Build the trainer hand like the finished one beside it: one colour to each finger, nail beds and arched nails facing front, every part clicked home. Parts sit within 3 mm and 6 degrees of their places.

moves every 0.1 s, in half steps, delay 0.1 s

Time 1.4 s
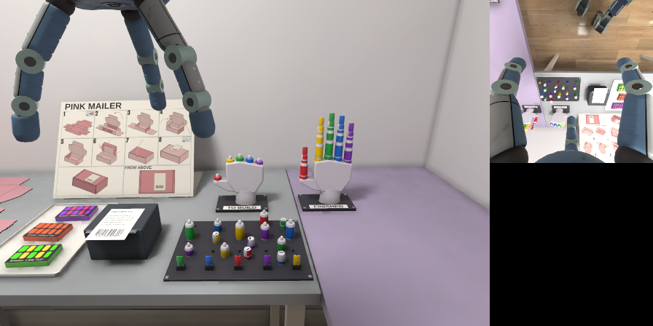C521 R477514314499600500414500550142t500418647i571541647m429541647e425426249

hold
B504500500
B515500500
B530500500
B544500500
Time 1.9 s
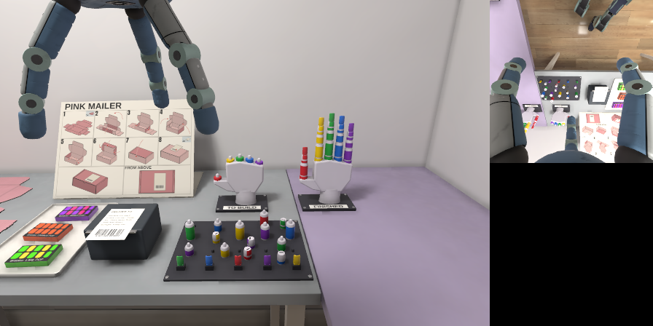C521 R479513318500600500414500550142t500418647i571541647m429541647e428426254

B554500500
B559500500
B559500500
B553500500
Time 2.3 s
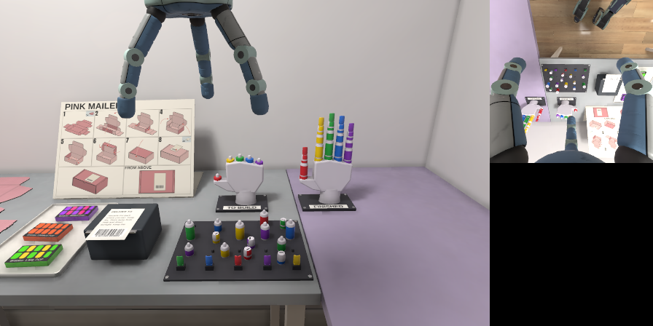C521 R492514341499600500414500550142t500418647i571541647m429541647e440426275

B544500500
B532501500
B517501500
hold
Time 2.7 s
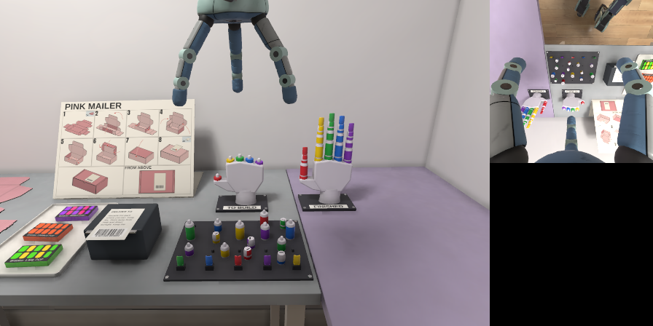C521 R500514354499600499414500550142t500418647i571541647m429541647e448426288

hold
hold
hold
hold
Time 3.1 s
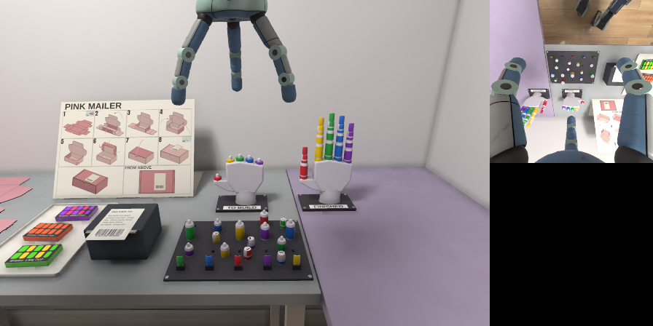C521 R499514353499600500414500550142t500418647i571541647m429541647e447426288

hold
hold
R502510507500498500500t500505500i495497500m505497500
R504524514500496500500t500512500i490494500m510494500
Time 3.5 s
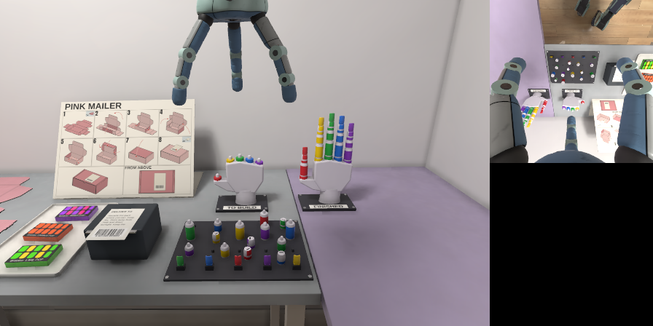C521 R499514353499600500413500550142t500419647i570540647m430540647e448427289

R508534519500492500500i490494500m510494500
R508540522500488500500t500510499i491495499m509495499
R510546526500486500500t500506500i491495500m509495500
R511552529500484500500t500505500i490495500m510495500
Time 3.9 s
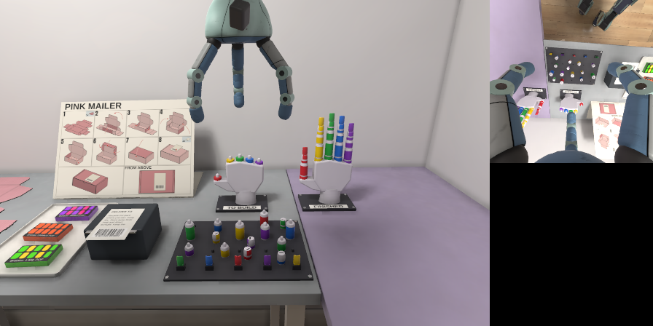C521 R501523358499600499410500543116t500433647i557533647m443533647e453428295

R512554530501480498500t500505500i490494500m510494500
R512554530501478498500t500507500i490494500m510494500
R511554529501478498500t500508500i490494500m510494500
R511556531500476500500t500508500i490494500m510494500
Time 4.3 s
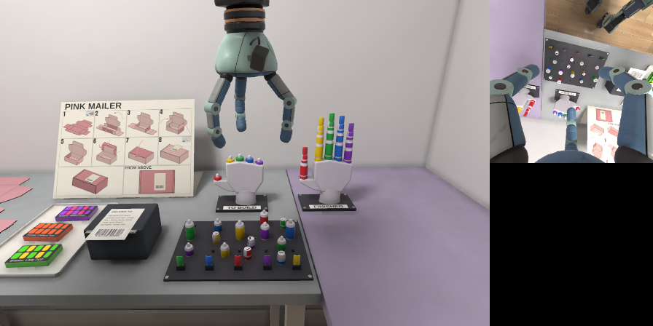C521 R504535365500600499404500528093t500440647i545526647m455526647e459431303

R511556531500476500500t500508500i490494500m510494500
R512556530503476500500t500508500i490494500m510494500
R512556530503476500500t500509500i489494500m511494500
R512556530501476498500t500511500i489494500m511494500
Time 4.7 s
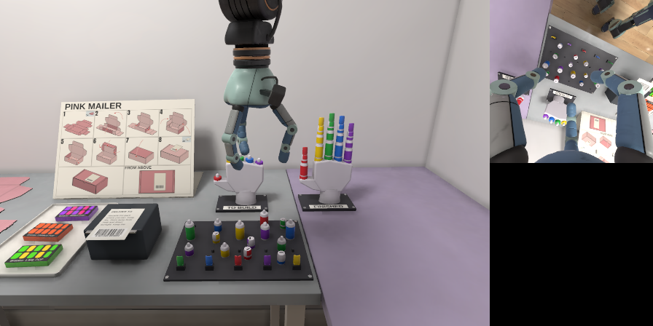C521 R506547371499600500400499510069t500451647i534519647m466519647e465435313

R512554530501476498500t500512500i489494500m511494500
R511556531500476500500t500512500i490494500m510494500
R511556531500478500500t500512500i495497500m505497500
R512556530501478498500t500512500i496497500m504497500
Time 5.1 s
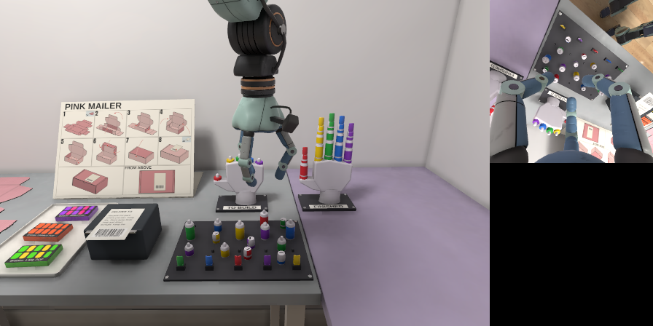C521 R509559378500600499400499492041t500465647i522513647m478513647e471442323

R512556527501480498500t500509500i499499500m501499500
R509558525500484500500t500509497i486492494m514492494
R507556521502488501500t500505500i499500500m501500500
R506552515503490500500t500510496i487493494m513493494
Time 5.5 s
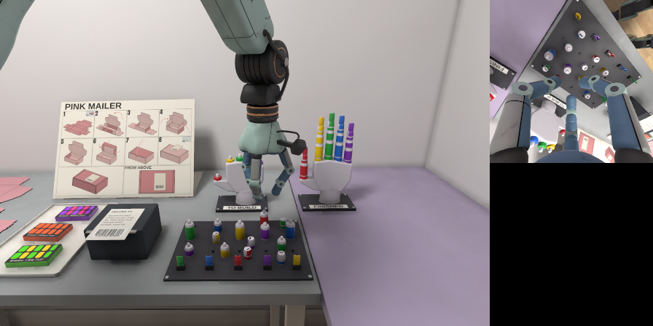C521 R511572383499600499402499479022t500476645i515508644m485508644e476449331

R504544508501494498500t500519492i480488487m520488487
R502538504t500499501i505503502m495503502
R502526501
R500520500
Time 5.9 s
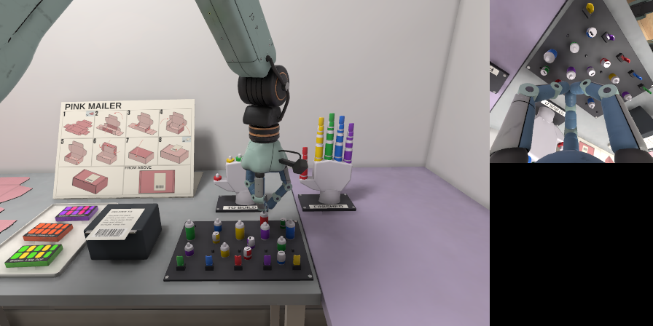C521 R511580385500600500403500477016t500482645i513507644m487507644e479454335

hold
hold
hold
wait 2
R501514498
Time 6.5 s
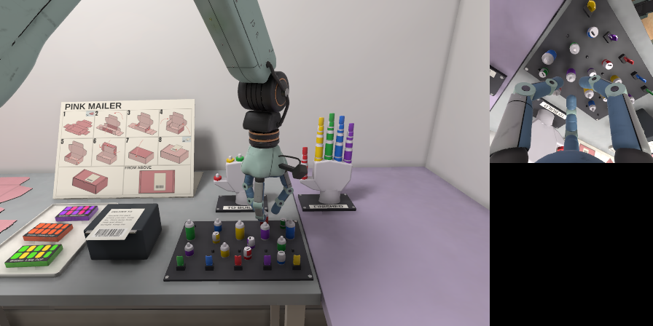C521 R511581385500600500403500477030t500477646i520512647m480512647e479454335

R502528497
R504534498
R503530500
R500526500
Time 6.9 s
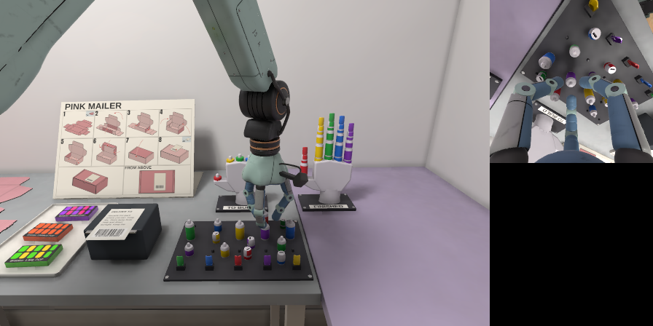C521 R512587384500600500403500477030t500477646i520512647m480512647e481458338

R500522500
R500516500
R500510500
hold
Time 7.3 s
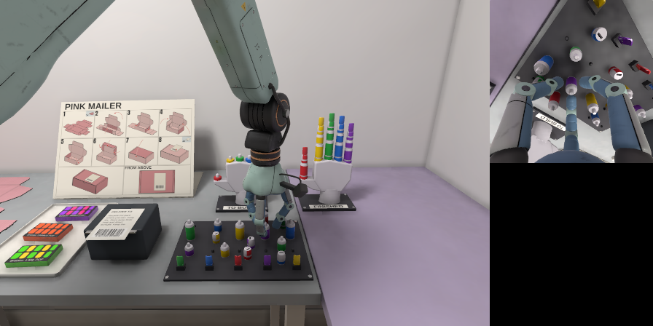C521 R512591384500600500403500477030t500477646i520512647m480512647e482460340

hold
hold
Rt500505500i495497500m505497500
hold
Rt500505500
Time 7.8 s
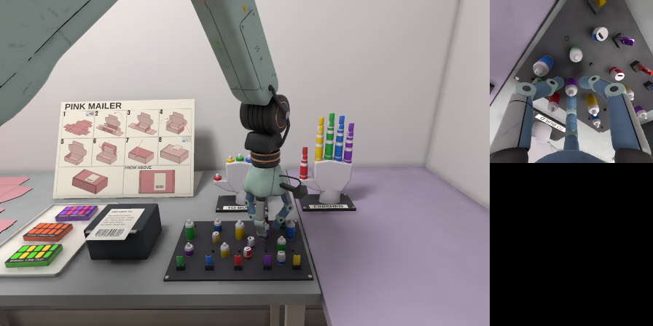C521 R512591384500600500403500477023t500481647i517510647m483510647e482460340

Rt500505500i495497500m505497500
Rt500505500i495497500m505497500
Rt500505500i495497500m505497500
Rt500502499i496498498m504498498
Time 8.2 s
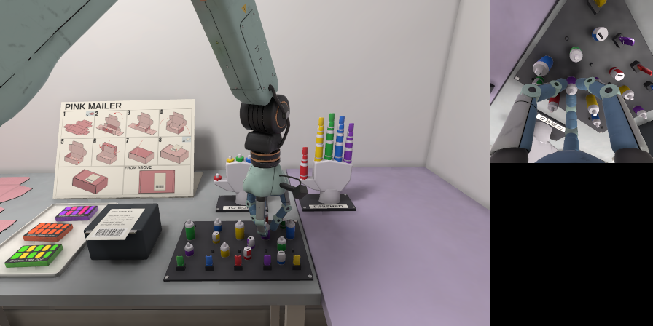C521 R512591384500600500403500477016t500484648i514508648m486508648e482460340

Rt500505497i492495495m508495495
Rt500509495i488493492m512493492
hold
R500492500i489494494m511494494
R500476500t500508496i490494494
